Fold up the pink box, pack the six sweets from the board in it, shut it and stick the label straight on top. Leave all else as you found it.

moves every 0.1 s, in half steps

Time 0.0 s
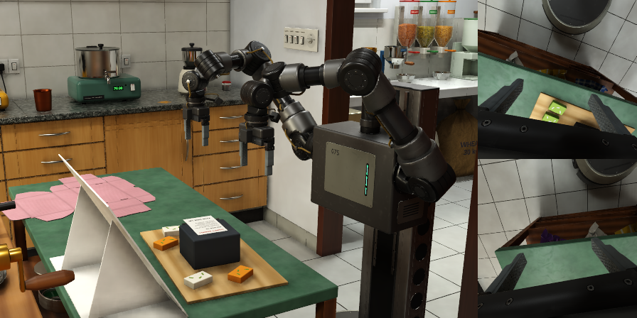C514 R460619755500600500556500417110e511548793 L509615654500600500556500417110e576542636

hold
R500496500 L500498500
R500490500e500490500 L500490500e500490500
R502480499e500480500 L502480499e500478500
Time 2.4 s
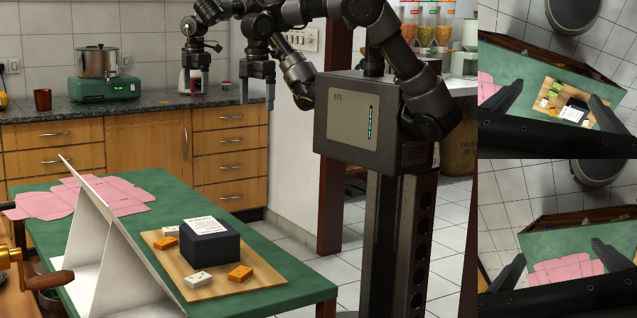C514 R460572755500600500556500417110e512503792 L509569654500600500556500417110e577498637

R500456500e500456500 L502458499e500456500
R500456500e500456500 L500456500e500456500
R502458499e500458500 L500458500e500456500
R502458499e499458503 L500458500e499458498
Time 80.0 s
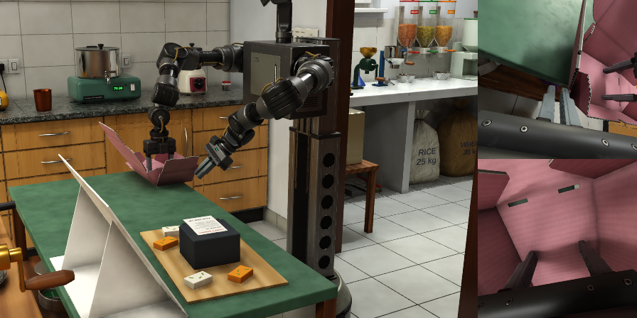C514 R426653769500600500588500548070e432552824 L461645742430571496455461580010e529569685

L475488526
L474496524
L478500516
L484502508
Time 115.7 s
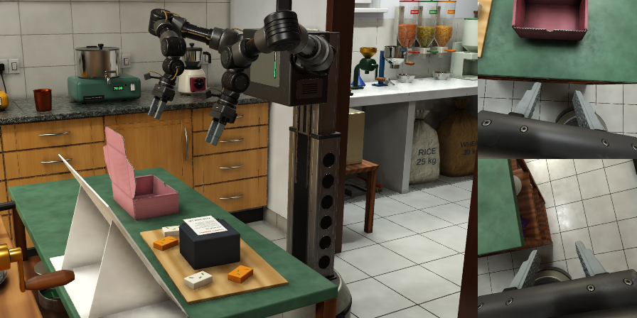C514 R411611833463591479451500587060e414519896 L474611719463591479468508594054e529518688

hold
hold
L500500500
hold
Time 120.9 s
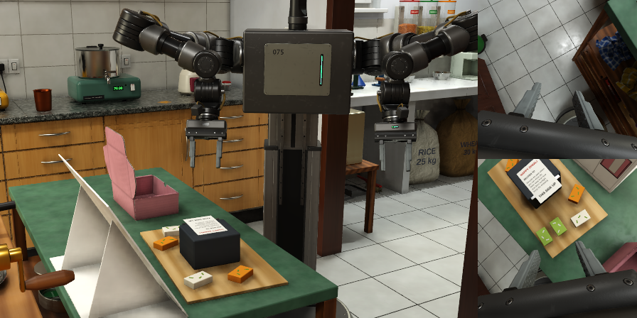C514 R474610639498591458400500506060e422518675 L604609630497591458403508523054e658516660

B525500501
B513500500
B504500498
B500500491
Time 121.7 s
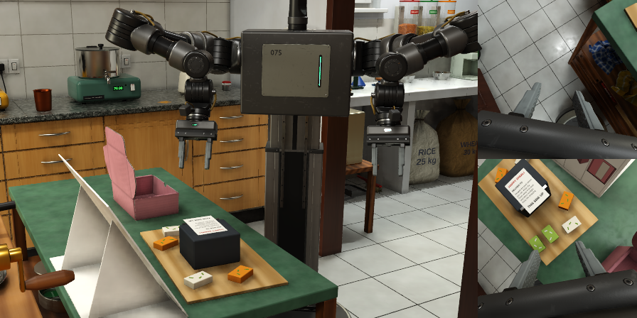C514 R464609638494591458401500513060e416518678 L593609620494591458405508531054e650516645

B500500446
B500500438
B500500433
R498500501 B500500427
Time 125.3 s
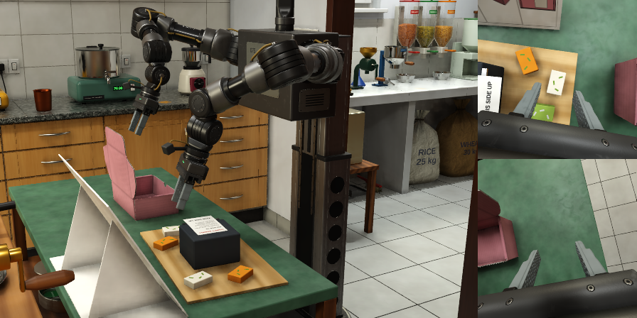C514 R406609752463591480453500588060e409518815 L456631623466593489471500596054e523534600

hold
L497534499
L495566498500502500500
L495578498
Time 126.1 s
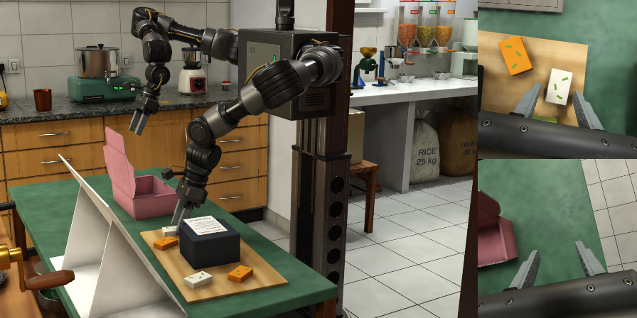C514 R406609752463591480453500588060e409518814 L455648623466593490472500596054e520547601

hold
hold
L500500500500500500477
hold
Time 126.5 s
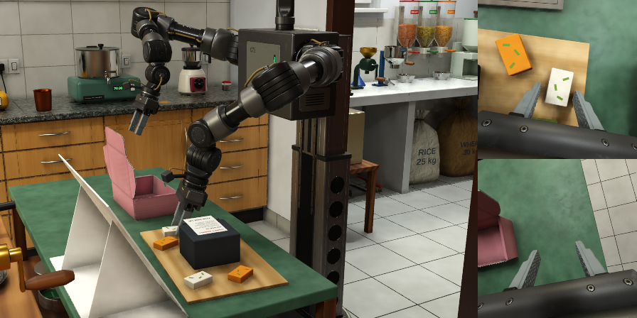C514 R406609752463591480453500588060e409518814 L455650623466593490472500596054e520548601

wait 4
L502500499500500500495
hold
hold
hold
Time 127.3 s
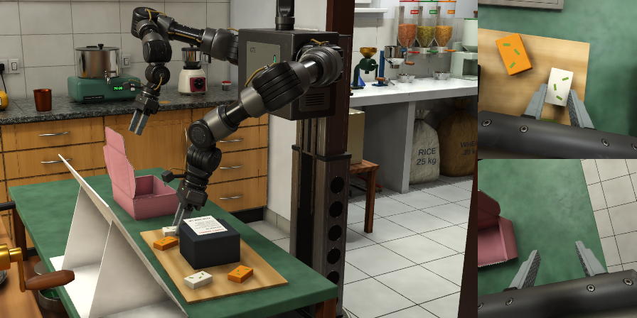C514 R406609752463591480453500588060e409518815 L455650623466593490472500596035e520548601

L500484500
L499466503
L496434508e501454497
L495414521e496442501
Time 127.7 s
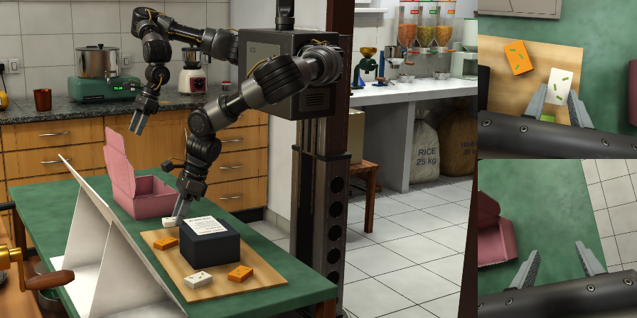C514 R406609752463591480453500588060e409518814 L455641624465593490472500596035e521543601

L482426553498500505500e471454514
L470454584494498513500e443476530
L463476602493494522500e428494542
L458476605493492528500
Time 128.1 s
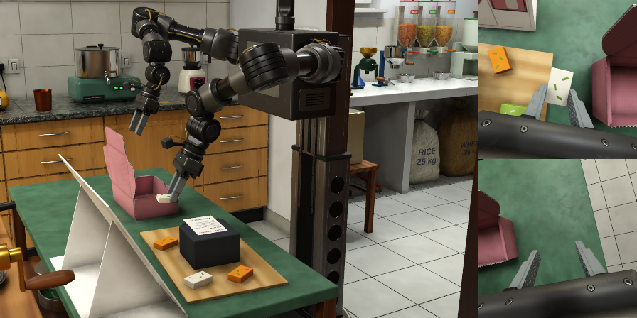C514 R406609752463591480453500588060e409518814 L449631641456588485469501595035e512537606

L457480608494490532500
L454482605498490532500
L449492602505492520500
L444502602508492504500e409506593
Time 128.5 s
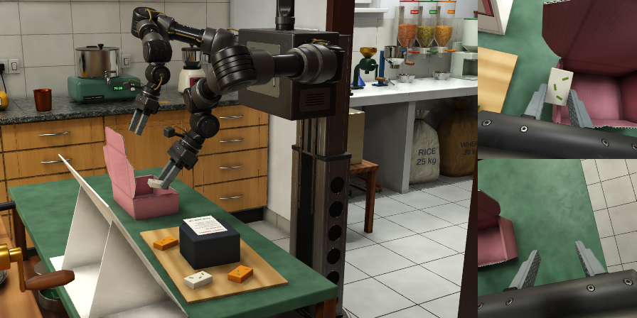C514 R406609752463591480453500588060e409518814 L439628662443580482464495593035e493539620

L443508600510490486500e416496601
L445510599511490475500e424490604
L449510598509490470500
L449510598505492471500
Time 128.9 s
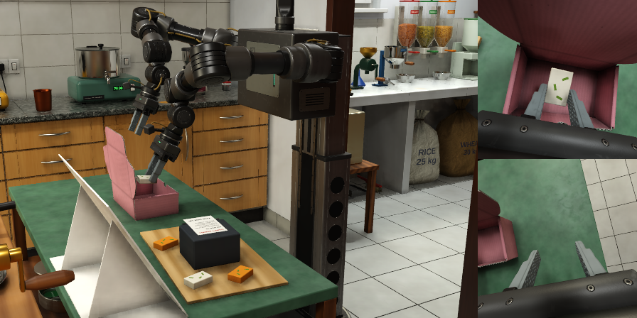C514 R406609752463591480453500588060e409518814 L428631682459590483456496590035e478538642

L449508598502492476500
L450506589501492485500
L467502558502494493500
L489500523501498497500
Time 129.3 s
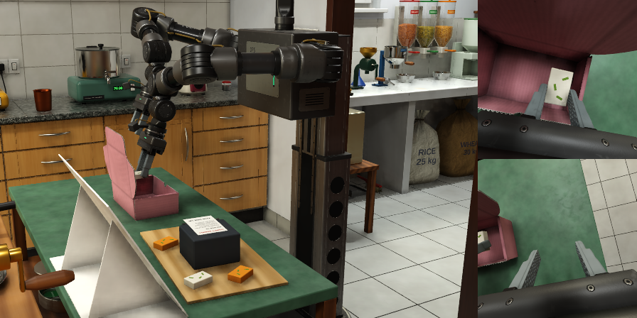C514 R406609752463591480453500588060e409518814 L419632698469593482451500587035e469541663

hold
hold
hold
L498500501
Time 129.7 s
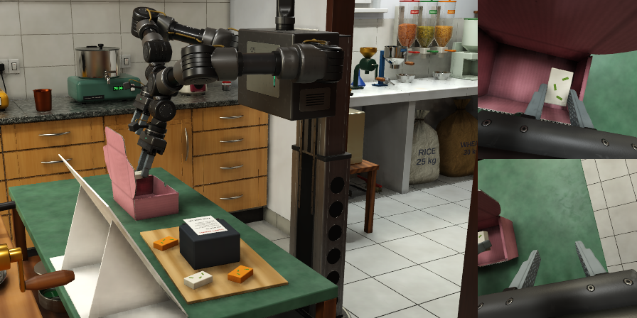C514 R406609752463591480453500588060e409518814 L420632697469593483452500588035e469541663

L496506499
L484534491
L470562481
L468572479
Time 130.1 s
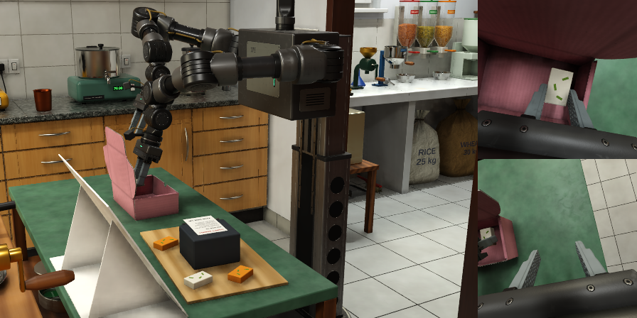C514 R406609752463591480453500588060e409518815 L415640695469594483452500588035e469546664

L471568484
L482554489499502503500
L491538493499502503514
L497520497500502500509
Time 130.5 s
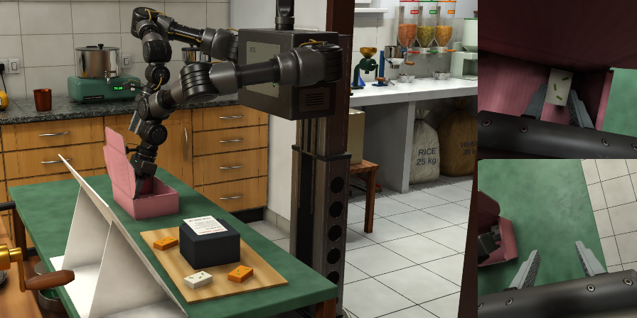C514 R406609752463591480453500588060e409518814 L412650693468593483452500588035e469554666

L499508498500500500500
hold
hold
hold
hold
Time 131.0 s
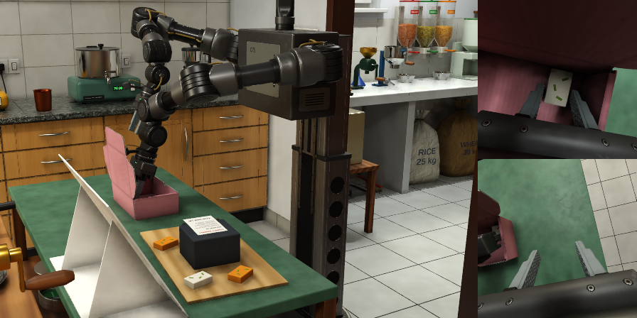C514 R406609752463591480453500588060e409518814 L412651693469593483452500588044e469555666

hold
L516456509503496497500
L532416514505492496500e498436482
L544402500508486499500
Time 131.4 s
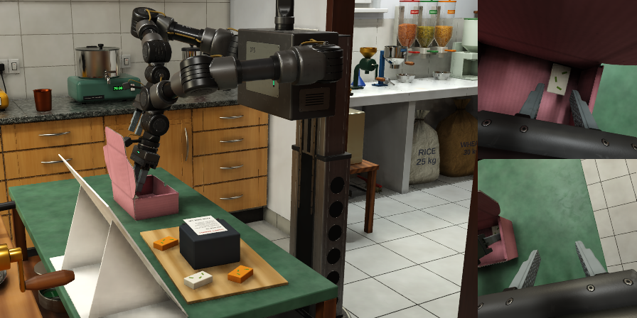C514 R406609752463591480453500588060e409518815 L416640695470594484449499586044e469549664

L550420472510482503500
L542452433511480509500
L532480402512480515500
L526496385510480518500
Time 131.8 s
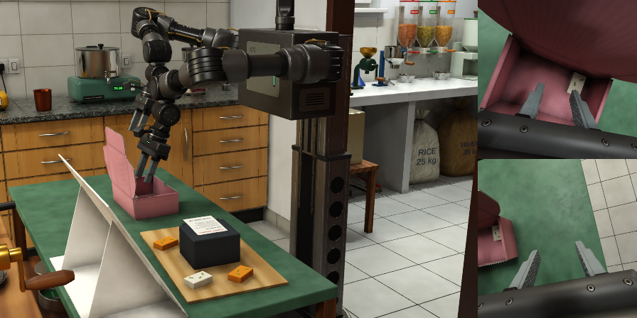C514 R406609752463591480453500588060e409518815 L423632680465593486438488578044e475542646

L527500387508480518510
L529498386506480513500
L531498388506482504500e566494414
L529498388503486497500
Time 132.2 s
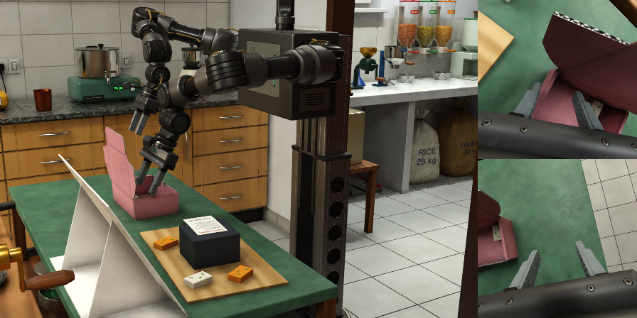C514 R406609752463591480453500588060e409518815 L429631657460591486430480568054e489542625

L530500386502490493500
L532500385500492487500
L533500387500496481500
L534500391502498476500
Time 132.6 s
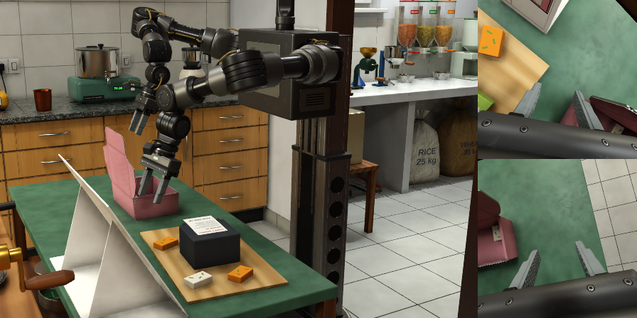C514 R406609752463591480453500588060e409518815 L435632636468594484425486565054e500540614

L536500388507500470500e525482481
L536500390510500469500e517482488
L536500390513500470500
L535500393511500477500
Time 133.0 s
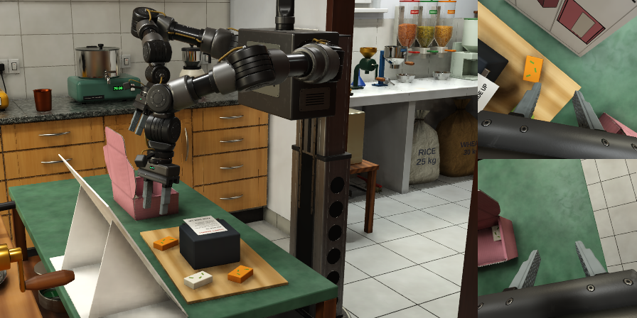C514 R406609752463591480453500588060e409518814 L443632611491599492424498565054e504538611

L531498398508500487500
L520498434504500494500
L510500473
hold
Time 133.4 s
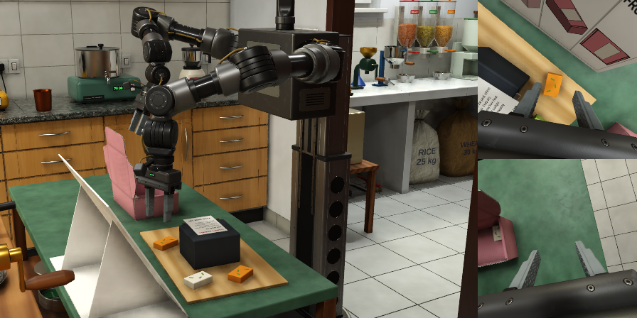C514 R406609752463591480453500588060e409518814 L446632599495600495424499565054e506538610

hold
hold
hold
hold
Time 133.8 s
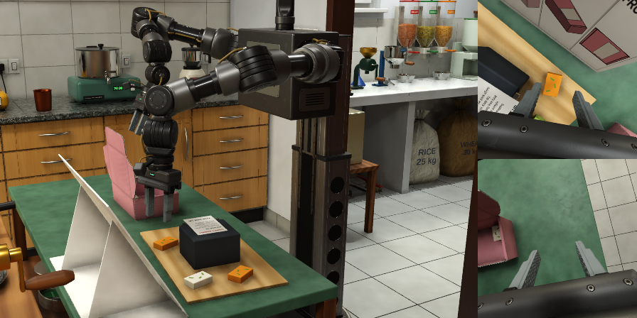C514 R406609752463591480453500588060e409518814 L446632599495600495424500565054e505538610

L499500498
hold
L498500501
hold
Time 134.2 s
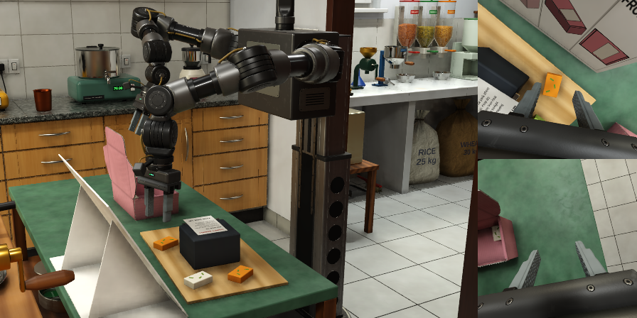C514 R406609752463591480453500588060e409518814 L446632599495600495424500565054e505538610

hold
hold
L514532504
L524564509
L523578507
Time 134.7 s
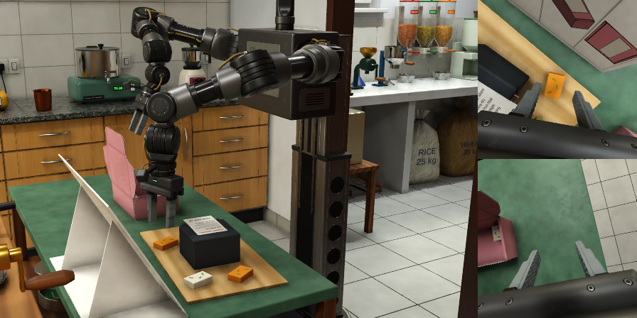C514 R406609752463591480453500588060e409518814 L448638600495600495424500565054e507542609

L510566503500502500500
L503552501
L501540504
L501522502
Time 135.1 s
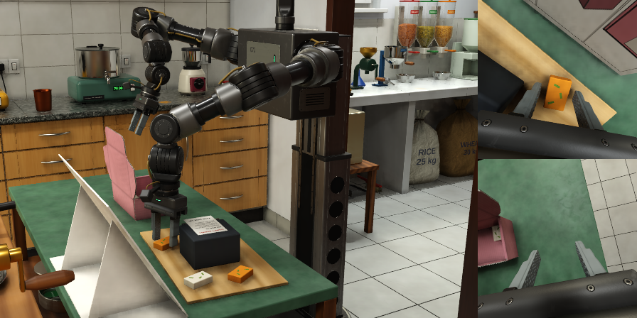C514 R406609752463591480453500588060e409518814 L450650601496600495424500565054e506550610

hold
hold
L502500499500500500477
hold
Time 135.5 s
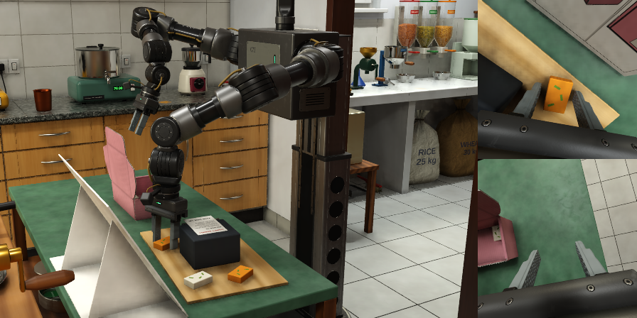C514 R406609752463591480453500588060e409518814 L450651600495600495424500565054e506550610

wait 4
L500498500500500500495
hold
hold
hold
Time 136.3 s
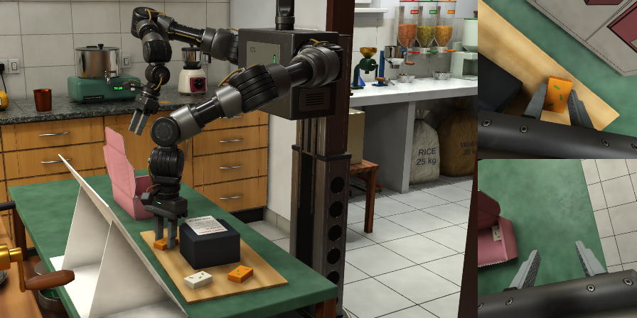C514 R406609752463591480453500588060e409518814 L450650600495600495424500565035e506550610

L500486500
L501466502
L500434506
L498416520e509440490
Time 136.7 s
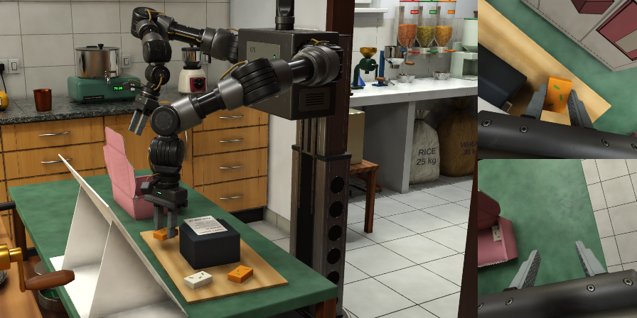C514 R406609752463591480453500588060e409518814 L449641601495600495424500565035e507546609

L495430553498500505500e511448494
L494462587493500509500
L490480605489504517500
L487486608487508524500
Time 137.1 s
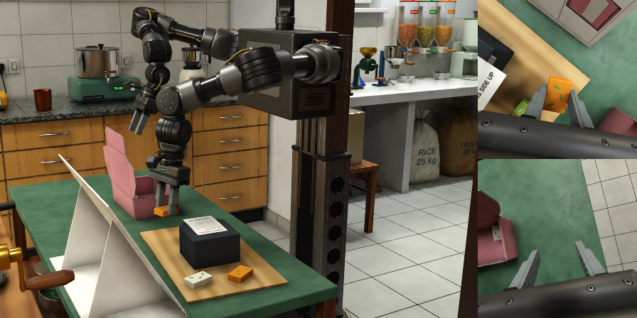C514 R406609752463591480453500588060e409518814 L448634616488599490425498566035e509539608

L486486606487512530500
L487486608489514529500
L487486610492514526500e465500522
L488488612496514518500e452500533
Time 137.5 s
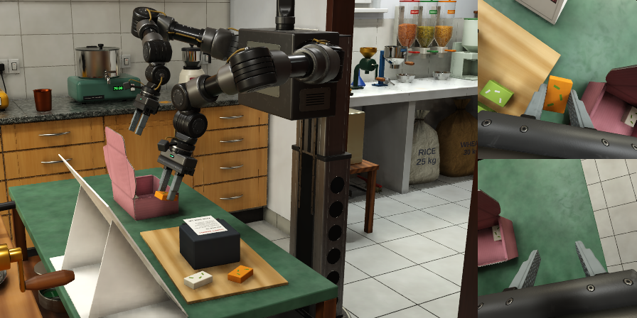C514 R406609752463591480453500588060e409518814 L445630641466593484434489574035e505539610

L483490611499514511500e444498545
L477494612503514503500e436502554
L467500607506514494500e431502564
L460506605509516482500e429498575
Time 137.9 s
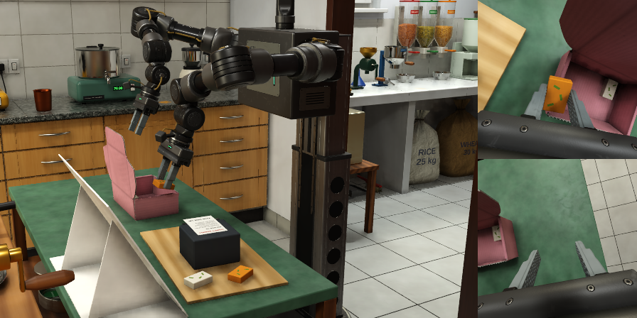C514 R406609752463591480453500588060e409518814 L440630664465593490441487580035e493539621

L456508600508514474500
L454506599507514470500
L454506600504514469500
L455508598502514470500
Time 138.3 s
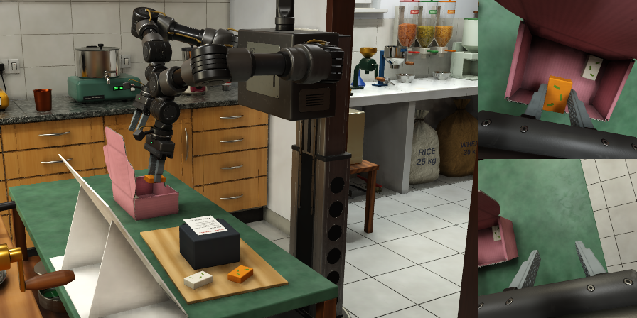C514 R406609752463591480453500588060e409518814 L431632684485599496448496585035e478539641

L452508599500512477500
L453506592500510487500
L470502559501506496500
L490500520
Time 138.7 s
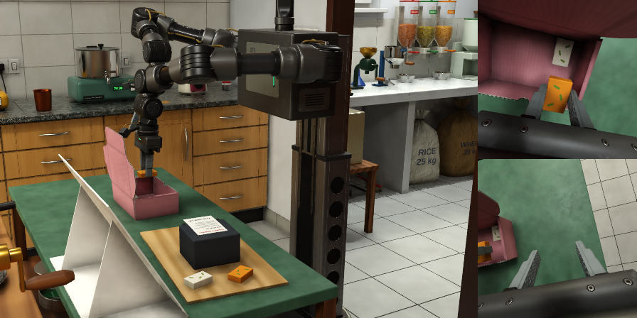C514 R406609752463591480453500588060e409518814 L423633700494600497453500588035e469541664

hold
hold
hold
hold
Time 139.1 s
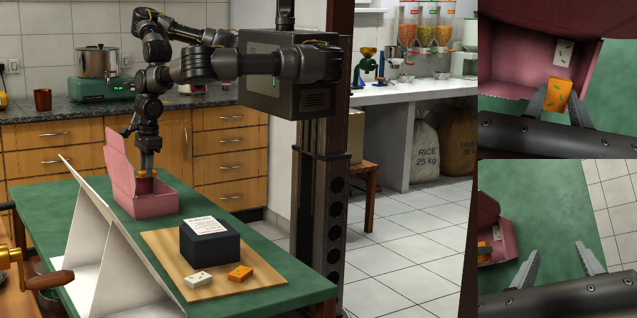C514 R406609752463591480453500588060e409518815 L423633699494600497453500588035e469541663

hold
hold
L500498500
hold
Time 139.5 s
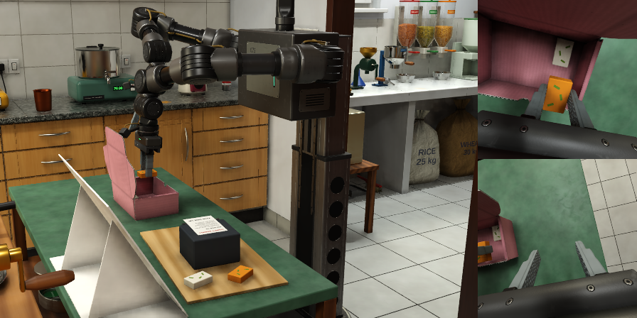C514 R406609752463591480453500588060e409518815 L423633700494600497453500588035e469541663

hold
hold
L502536499
L502570499
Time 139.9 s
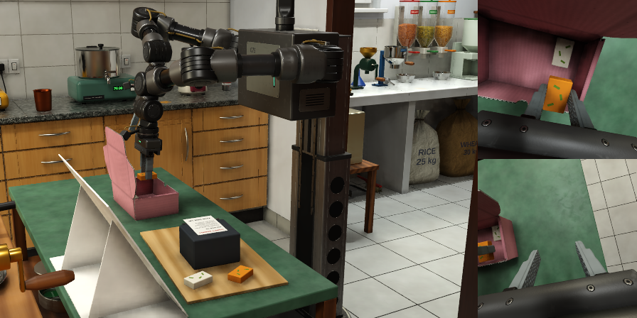C514 R406609752463591480453500588060e409518815 L424637700494600497453500588035e469543664

L499582498
L495566498
L495550498
L495536498498500501514
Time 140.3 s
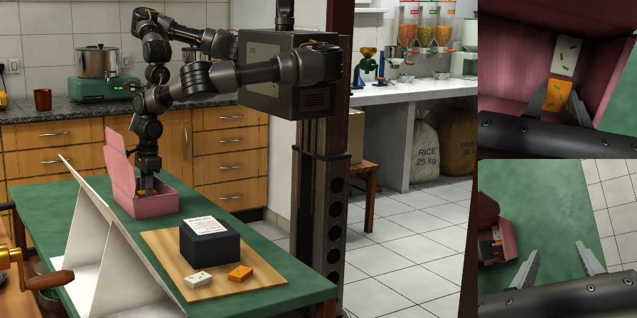C514 R406609752463591480453500588060e409518815 L422650699494600497453500588035e469553667

L497518497498500501509
L500506500500500500500
hold
hold
hold
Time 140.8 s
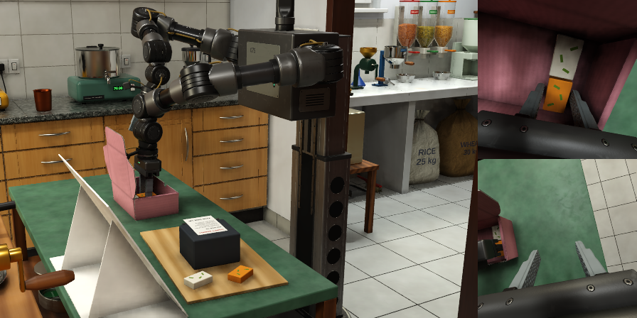C514 R406609752463591480453500588060e409518815 L422652699494600497453500588044e469555668

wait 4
L501500497
hold
hold
hold
L505456502500498500500
